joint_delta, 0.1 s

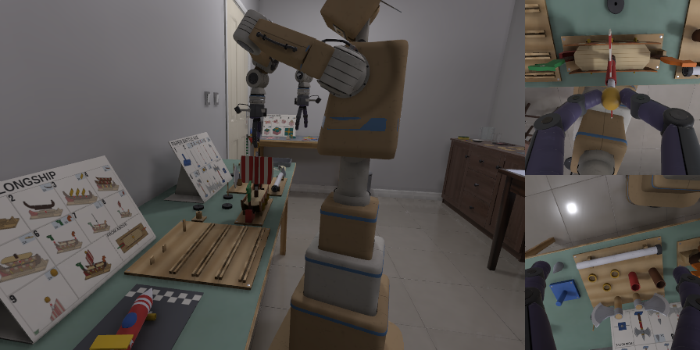R joints 145 52 -131 127 -75 27 67, 307 -352 314, 0 0 -100, 0 100 0, 126, tips 0 -74 146, 0 74 147. L joints 116 -6 -108 86 -71 26 -71, 369 30 270, 1 0 -100, 28 -96 0, 15, tips 0 15 145, 0 -17 146. Torso joints 533. Base. Camera -105 1007 423, 40 -88 -25, -91 -42 2

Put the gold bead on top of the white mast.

Ri500500500 L491499497503504489505485t500488495i500519492 B500500500
